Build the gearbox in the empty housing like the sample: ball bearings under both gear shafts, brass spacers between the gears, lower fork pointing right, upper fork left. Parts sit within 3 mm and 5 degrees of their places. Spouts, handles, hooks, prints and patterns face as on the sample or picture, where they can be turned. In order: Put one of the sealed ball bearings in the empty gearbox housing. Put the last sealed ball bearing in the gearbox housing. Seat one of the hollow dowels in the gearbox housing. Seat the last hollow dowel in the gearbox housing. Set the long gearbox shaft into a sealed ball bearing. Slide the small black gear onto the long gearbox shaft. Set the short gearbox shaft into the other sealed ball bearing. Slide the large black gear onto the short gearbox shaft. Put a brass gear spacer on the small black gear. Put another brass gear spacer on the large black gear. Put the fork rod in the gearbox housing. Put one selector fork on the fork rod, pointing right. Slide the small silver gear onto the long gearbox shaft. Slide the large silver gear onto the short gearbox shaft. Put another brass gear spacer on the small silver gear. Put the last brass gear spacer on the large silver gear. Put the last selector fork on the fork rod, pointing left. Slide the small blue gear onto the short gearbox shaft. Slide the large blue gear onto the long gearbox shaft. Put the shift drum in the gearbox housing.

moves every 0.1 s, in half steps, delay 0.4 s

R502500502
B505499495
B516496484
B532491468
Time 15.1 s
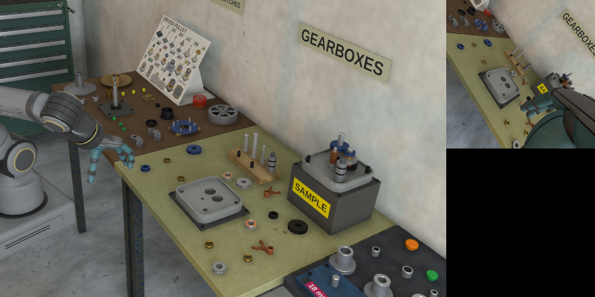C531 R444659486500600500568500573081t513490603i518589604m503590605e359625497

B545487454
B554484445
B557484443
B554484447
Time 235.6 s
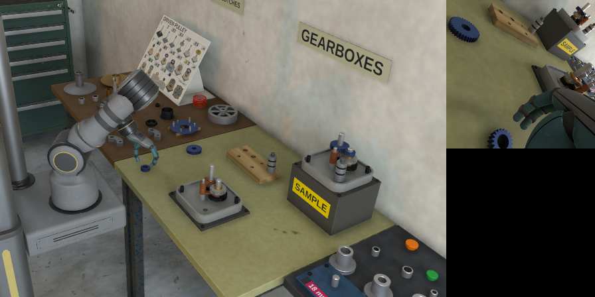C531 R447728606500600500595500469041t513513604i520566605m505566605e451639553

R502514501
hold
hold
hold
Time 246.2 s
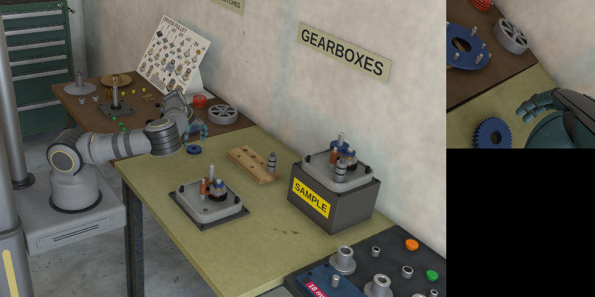C531 R486725640500600499574501568065t513500605i520578606m506578605e469668543

hold
hold
hold
R501498498
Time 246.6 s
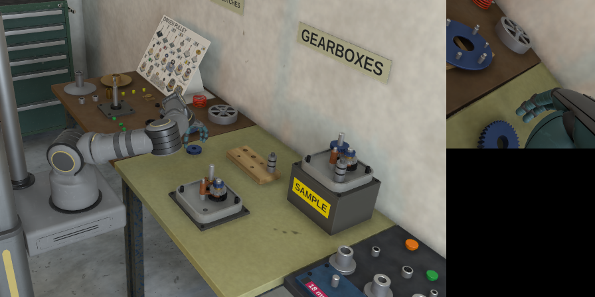C531 R486727642500600500574500567065t513500605i520578606m506578605e469669544

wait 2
R501512498
R501526498
R499532498
R498530499
R500520500
R500514500
hold
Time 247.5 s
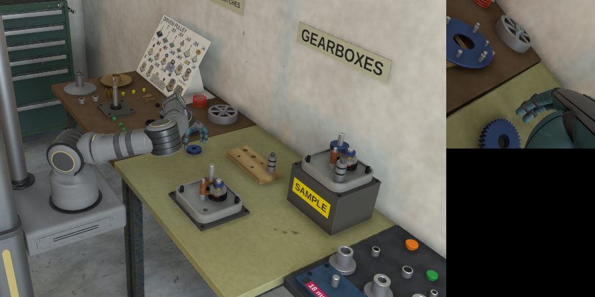C531 R487729641500600500574500567065t513500605i520578606m506578605e469669544

R500502500
hold
hold
Rm499501500
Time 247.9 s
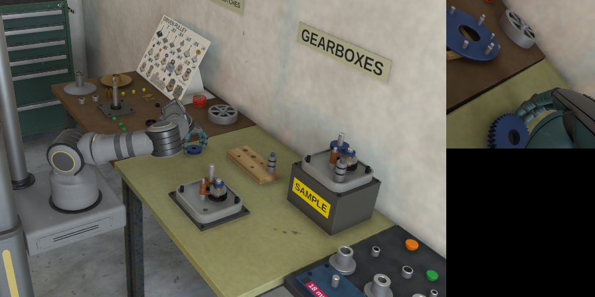C531 R486733641500600500574500567065t513500605i520578606m506578605e469671545

hold
R500502500
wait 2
Rt500503500i500496500m500495501
Rm501495501
Rt500503500m501495500
Rt500503500i500496500m500495500
Rt500503500m500495500
Rt500503500i500496500m500495500
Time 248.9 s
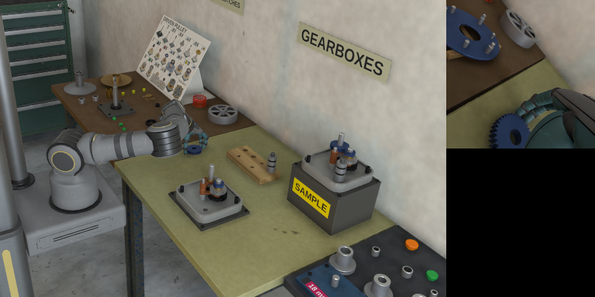C531 R486734642500600500574500567063t513501605i520576606m505577605e469671545

Rt500503500i500496500m500495500
Rt500503500i500496500m500495500
Rt500503500i500496500m500495500
Rt500503500i500496500m500495500
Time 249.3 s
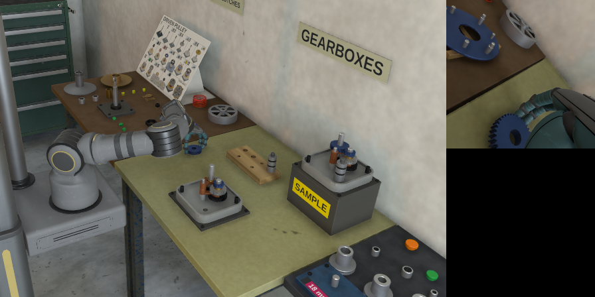C531 R486734642500600500574500567055t513505605i520571606m505573605e469671545

Rt499500500i499499500m500499500
Rt500505500i499498500m500498500
Rt500509499i499496499m500496499
Rt500510499
R501494498t500510499i500494499m500495499
R501482496m500494499e500500494
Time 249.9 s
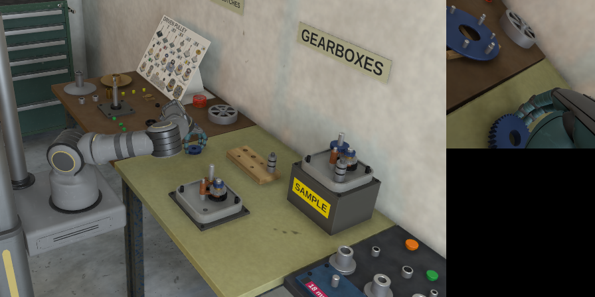C531 R486734642500600500574500567048t513508605i520568605m505569605e469671545

R505462485
R507444469
R515432444500502500500
R522432421500504500500e482468421
R528434402500506500500e475474403
R530438392500508500500e469480401
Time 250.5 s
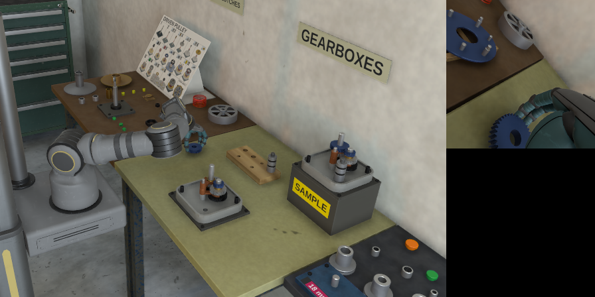C531 R487730640500600500574500567047t513508604i521568605m505568605e469670544

R531440390500510500500e461478402
R532440388500512500500e455484407
R532442388499514502500e451488412
R532440388499516502500e449492420
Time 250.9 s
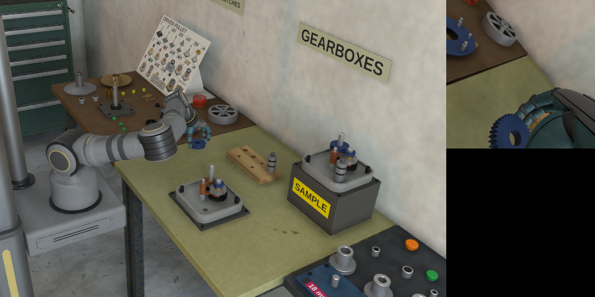C531 R490719627500600500576500565047t513508604i521567605m505568605e466665531

R529442390498518501500e449494428
R531440390498520499500
R529442390498520499500
R530444392500522500500
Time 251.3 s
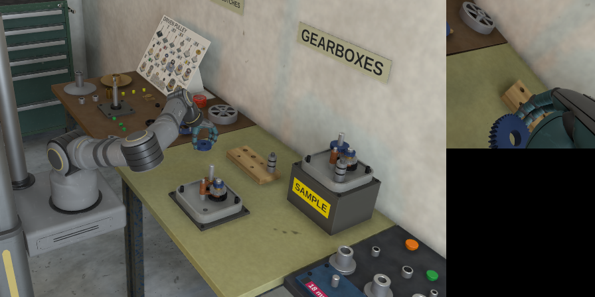C531 R496708607500600500580500560047t513508604i521567605m505568605e459662514

R528450400500522500500e453500456
R525456411499522502500e460502465
R521472429499518502500t501510500i499495500
R515494450498512501500
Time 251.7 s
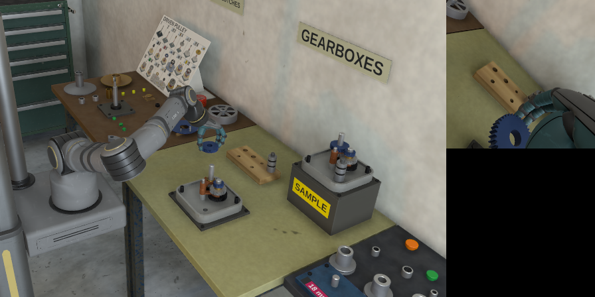C531 R501698587500600500587500550047t513508604i521567605m505568605e449661502

R508508473498506499500
hold
hold
R502500501
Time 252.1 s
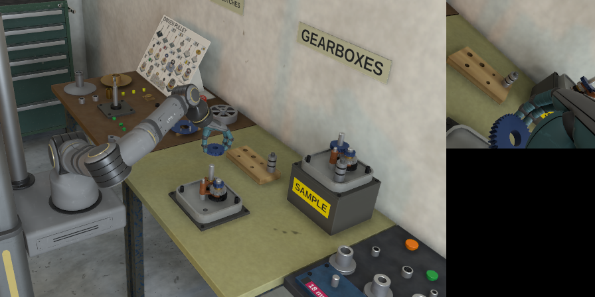C531 R505692572499600500592501539047t513508605i520567605m505568605e442661495

hold
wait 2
R489502503
R478506504499500502500
R478512504
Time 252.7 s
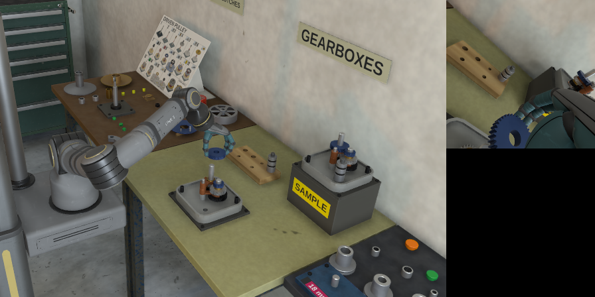C531 R506693570500600499593500537047t513508605i520567605m505568605e440662494

R489516501
R500526500
R502534501
R500534500
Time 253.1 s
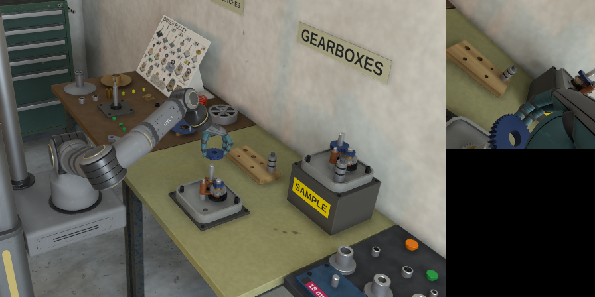C531 R503694570499600499593501537047t513508605i520567605m505568605e439661493

R500526500
R500520500
R502516501e504510499
R502520501
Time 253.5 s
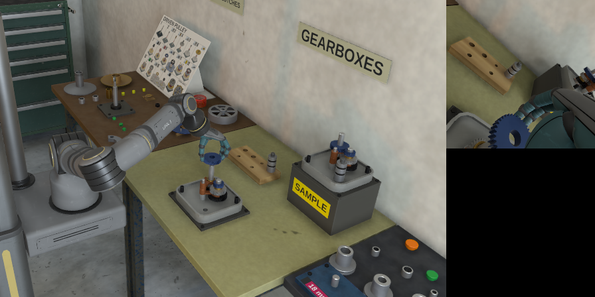C531 R503699570499600499593501537047t513508605i520567605m505568605e439662493

R501524502
R499536502
R499544502
R500544500
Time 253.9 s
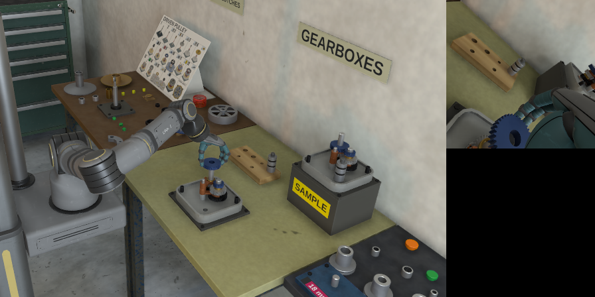C531 R503703570499600499593501537047t513508605i520567605m505568605e439664492

R500540500
R500530500
R500520500
R500510500
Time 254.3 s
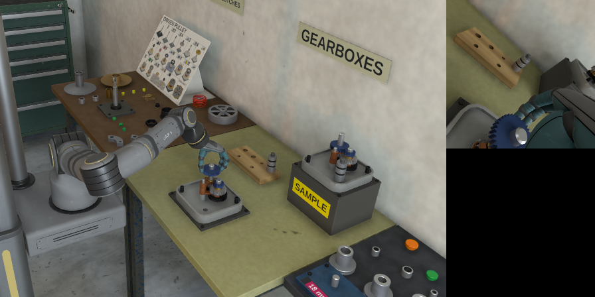C531 R503709570499600499593501537047t513508605i520567605m505568605e439665492

hold
hold
hold
R502502501t500508500i500496500m500496500
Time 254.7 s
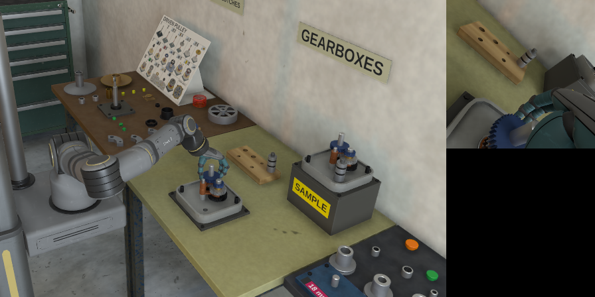C531 R503715570499600499593501537047t513508605i520567605m505568605e439667491

Rt500503500i500499500m500499500e502508499
Rt500499500i500501500m500501500
R500500500t500499500i500502500
Rt500498500i500502500m500502500
Rt500498500i500503500m500503500
Rt500496500i500506500m500506500
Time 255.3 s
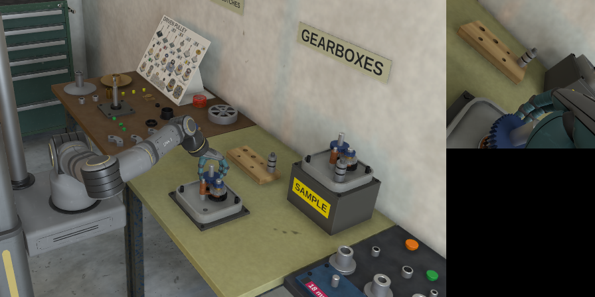C531 R503715570499600499593501537048t513508605i520568606m505568605e439667491

Rt500497500
hold
hold
R502498501
R502486501
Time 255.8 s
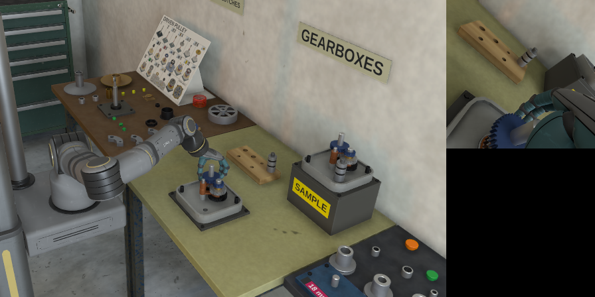C531 R503715570499600499593501537055t513505605i520572606m506572605e439668491

R502468501
R499442502
R503424503
R519420514e515476519
R539432529e536480534
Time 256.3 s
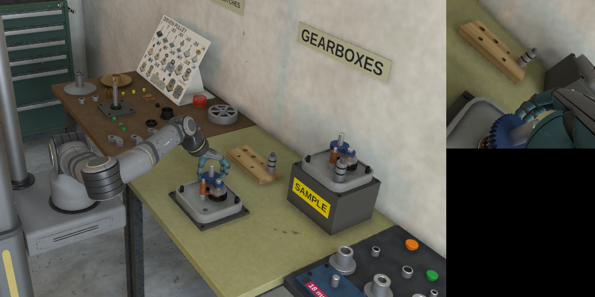C531 R503714570499600499593501537060t513503605i520575606m506576605e439668491

R567460549e559484553
R587486564e573490570
R603506575e581498585
R608514579501500498500e579506593
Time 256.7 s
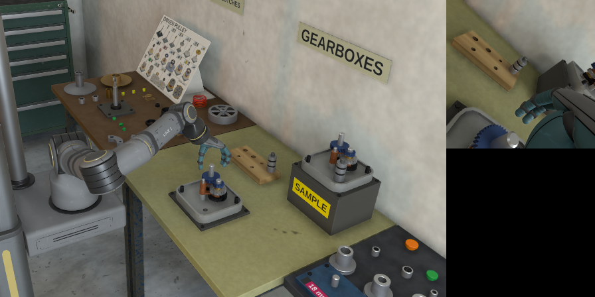C531 R503703571499600499593501537060t513503605i520575606m506576605e439663493

R610516579e572512599
R608516579e566520606
R608516577e558526614
R607516576501498496500e551528622
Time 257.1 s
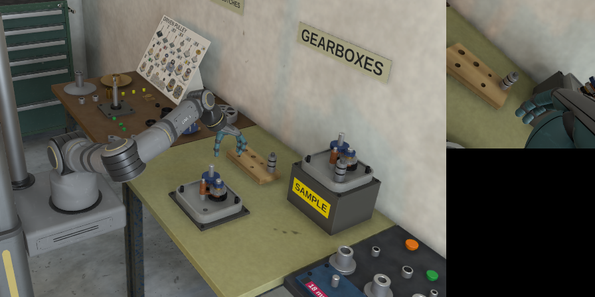C531 R517698581498600499593502537060t513503605i520575606m506576605e451662504

R600520570e538530622
R584522561e525530616
R560528543
R536530526
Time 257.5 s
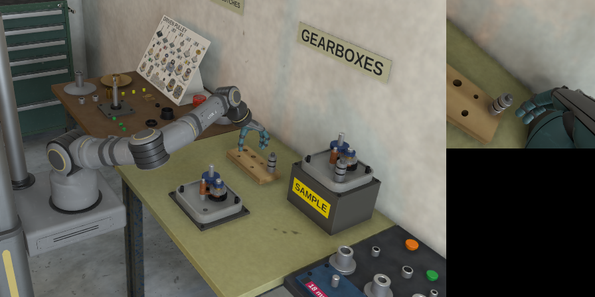C531 R536700594498600499593502537060t513503605i520575606m506576605e464664523

R518524510
hold
hold
hold
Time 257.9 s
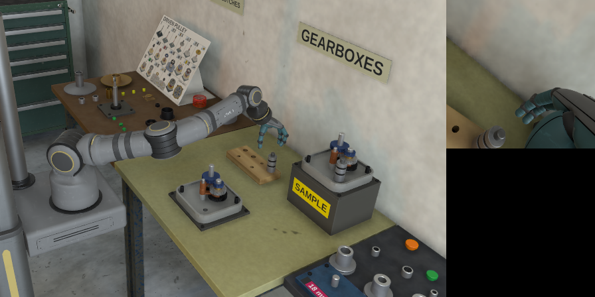C531 R551704606499600500592501538060t513503605i520575606m506576605e469669543

R501514498i500498500m500497500
R501528498t500506500i500496500m500495500
R501538498t500510500m500495500
R501536498i500496500m500495500
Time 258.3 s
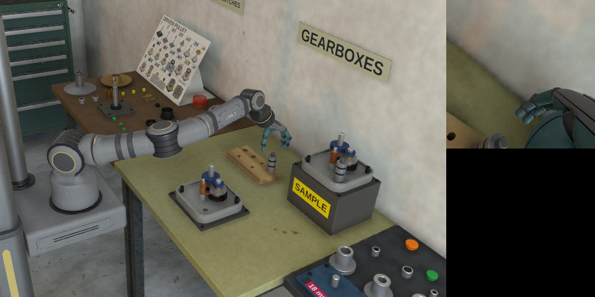C531 R553707607500600500592500538060t513503605i520575606m506576605e469671546

R501530498t500502499i500495500m500495500
R500526500t500502499i500495500m500496500
R500518500i499499500m500499500
R500512500t500507500i499497500m500497500
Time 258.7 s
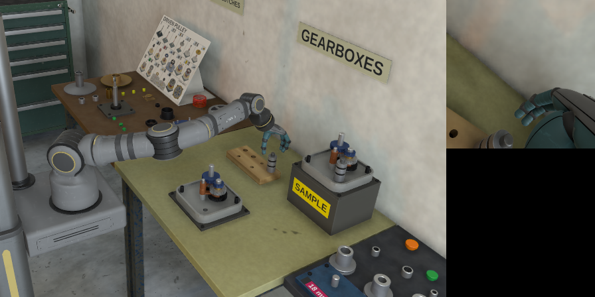C531 R553711607500600500592500538052t513507605i520572605m506572605e470672545

Rt500501500i500498500m500499500
Rt500506500i500495500m500496500
Rt499498500i501500500m500501500
Ri500501500m500501500
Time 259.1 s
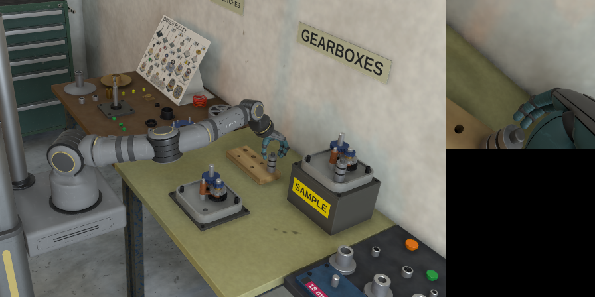C531 R553716607500600500592500538043t513512604i520567606m505567605e470674544

hold
Rt500502500i500496500m500497500
Rt500505500i500494500m500495500
Rm500495500
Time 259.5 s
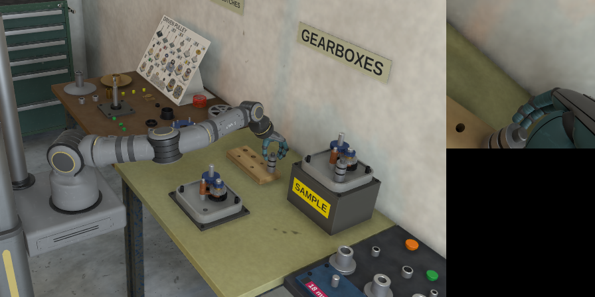C531 R553717607500600500592500538037t513515604i520565606m505565605e470675544

Rt500504500i500494500m500495500
R500500500t500504500i500494500m500495500
Ri500494500m500495500
Rt500499500i500499500m500495500
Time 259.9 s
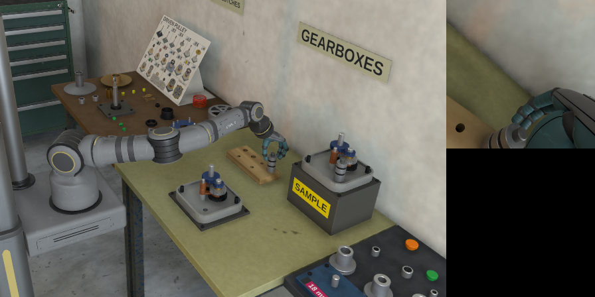C531 R553717607500600500592500538033t513516604i520561606m505563605e470675544

Rt500501500i500498499m500499500
Rt500506499i499495499m500498499
Rt501512497i499493498m500497498
R501498498t501511498
R501486498m500496499
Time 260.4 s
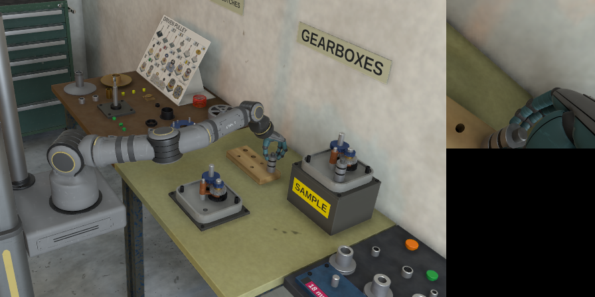C531 R553717607500600500592500538026t513519605i520557606m505557605e470675544

R501470498
R498450499t501511498i499493499
R498436493t501513497i499492498m500495498
R492428470t501514497m499494498e493476475
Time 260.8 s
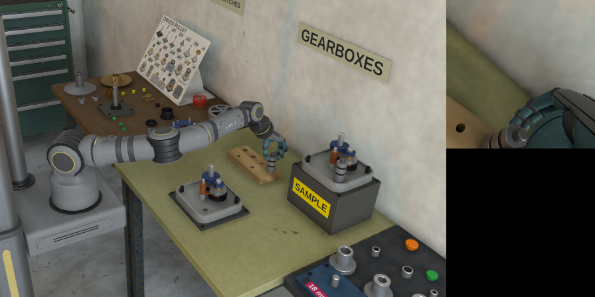C531 R553717607500600500592500538024t513520604i520556605m505556605e470675544

R486434442
R476450407
R465468387
R453484379e463488372
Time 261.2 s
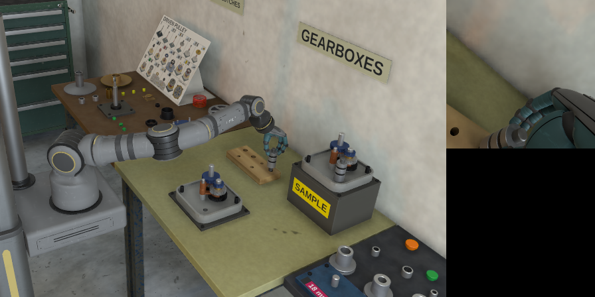C531 R553710606500600500592500538024t512520604i521556606m506556605e469672545

R444488381e452492375
R434492386e442496380
R427492390e432494387
R416492397e423496395
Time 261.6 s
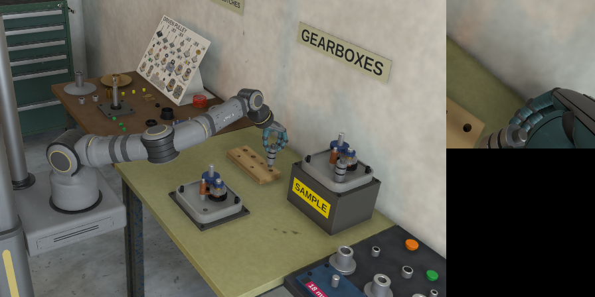C531 R550701593500600500592500538023t512520605i521555606m505556605e467667531

R409492406e416500404
R401490414e408502412
R394490422e403506421
R389494433e396508429
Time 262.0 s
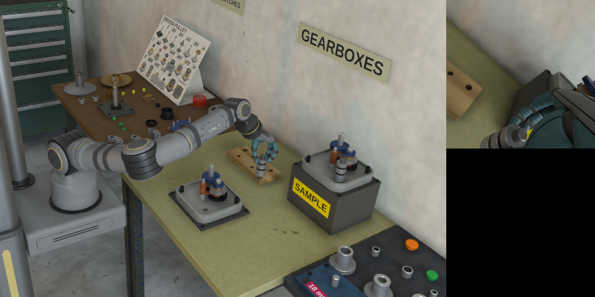C531 R539700573501600500592499538023t512520605i521555606m505556605e457666509

R388498441e395514439
R397510454e404518452
R412522465e415526462
R439532480
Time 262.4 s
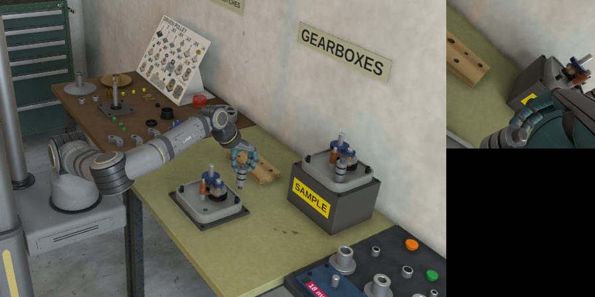C531 R523699557501600500593499538023t512520605i521555606m505556605e441666493

R466534490
R487522496
hold
R499500502
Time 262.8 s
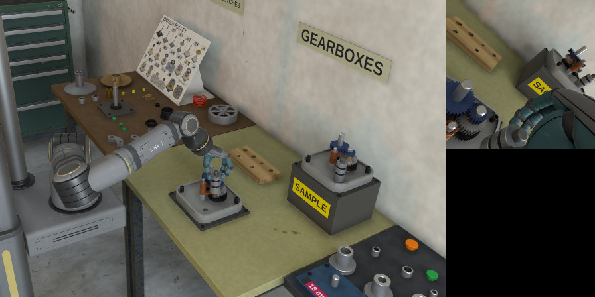C531 R504700548501600500592499538023t512520605i521555606m505556605e424669483

hold
hold
Rt502514496i498491497m501495498
hold
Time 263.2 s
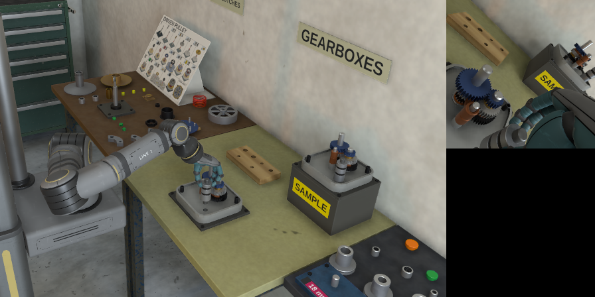C531 R500705546500600500592500538023t512520605i521555606m505556605e419672482

R501498502
hold
hold
R504508501
R506518500
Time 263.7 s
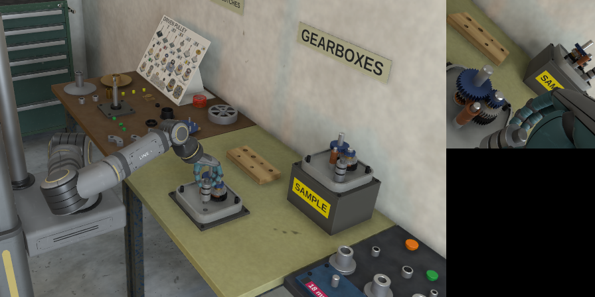C531 R499705546500600500592500538023t512520604i520555605m506556605e419672482

R506528500
R502528501
R499520502
R500512500
R502508501
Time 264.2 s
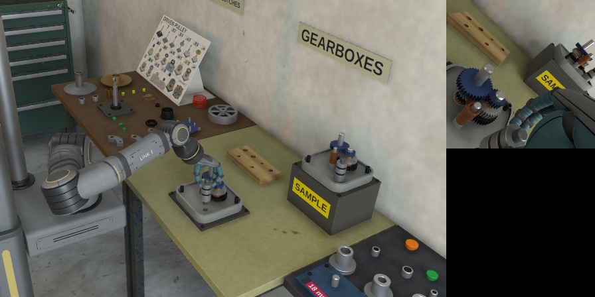C531 R500706546500600500592500538023t512520604i520555605m506556605e420672482

R502508501
R499512504497500497500
R496516505
R496518505495500496500
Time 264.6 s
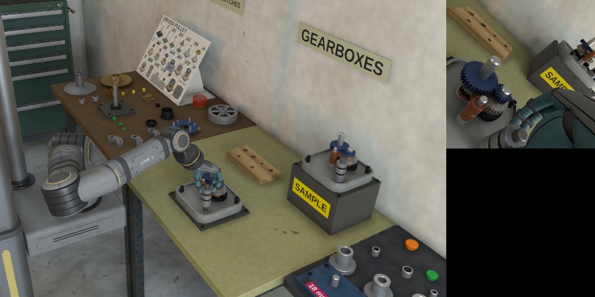C531 R500711546500600500592500538023t512520604i520555605m506556605e419673481

R499518502
hold
hold
hold
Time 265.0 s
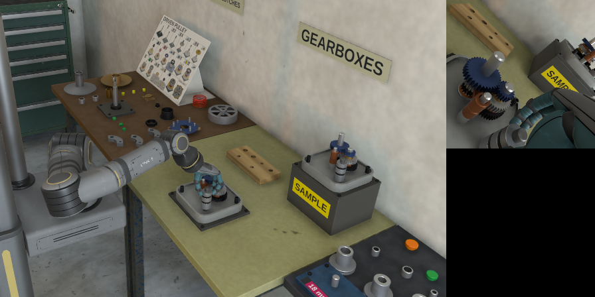C531 R500713546501600499592499538023t512520604i520555605m506556605e419673481

R499500502t502511498i499494499m500496499
Rt501504500i500498500m500499500
Rt500499500i500501500m500501500
Rt500499500m500501500
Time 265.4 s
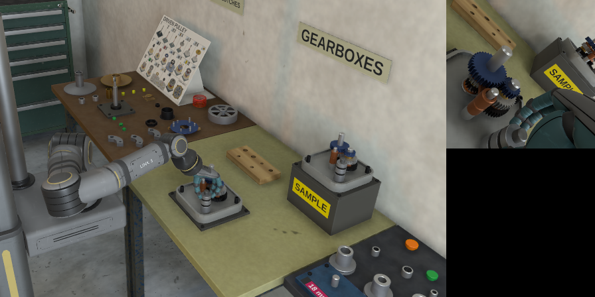C531 R500716547502600497592499538023t512520604i520555605m506556605e419674481

Rt500498500i500502500m500502500
Rt500498500i500502500m500502500
R502500501t500495500i500507500m500506500
Rt500496500
Rt500498500
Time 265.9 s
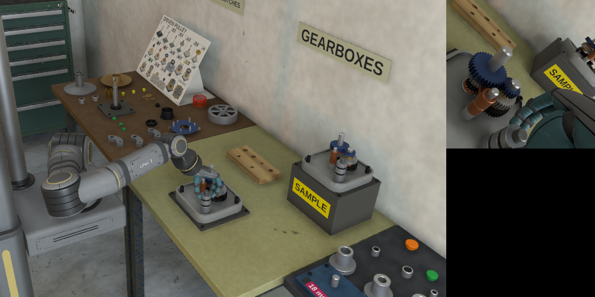C531 R500716547502600497592499538027t512518605i520557606m506558605e419674481

hold
R500498500
R500486500
R500468500e500498500
R495444496
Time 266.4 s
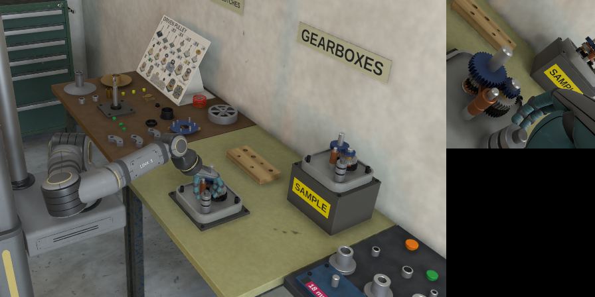C531 R500716547502600497592499538037t512514605i521564606m506564605e419674481

R486426492502500501500
R467414478
R448414465503500503500
R435428459e438508492
R434446457503500503500
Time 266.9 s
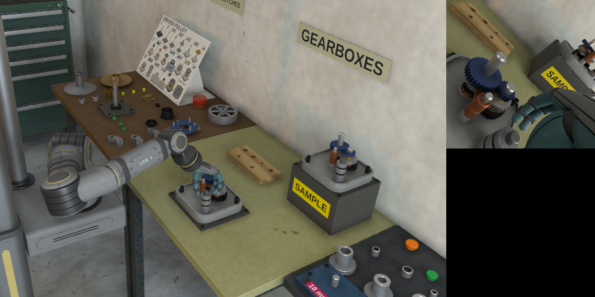C531 R499711546502600498592499538037t512514605i521564606m506564605e419673481

R444466464
R458478473501500502500
R477488487
hold
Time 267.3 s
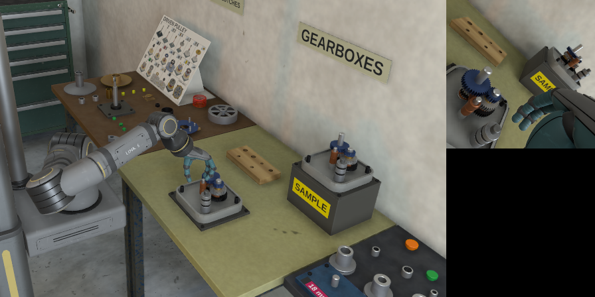C531 R492696541501600499592499538037t512514605i521564606m506564605e411671480

R500498500
hold
hold
hold
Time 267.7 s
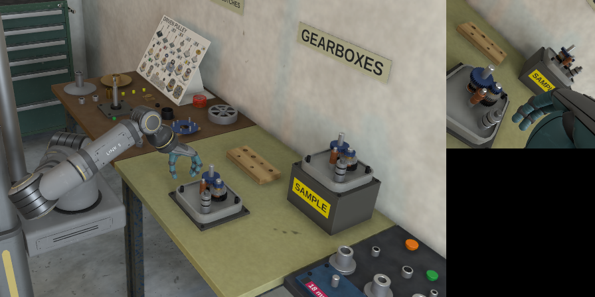C531 R483691536500600500593500538037t512514605i521564606m506564605e402675480

hold
hold
hold
hold
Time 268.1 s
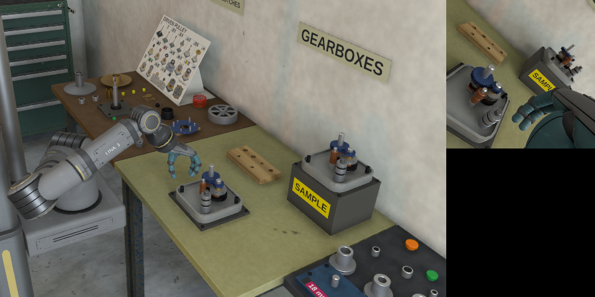C531 R483691536500600500593500538037t512514605i521564606m506564605e402674480

hold
hold
hold
hold
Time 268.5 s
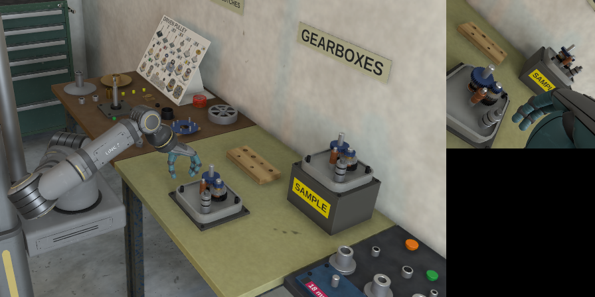C531 R483691536500600500593500538037t512514605i521564606m506564605e402674480

done
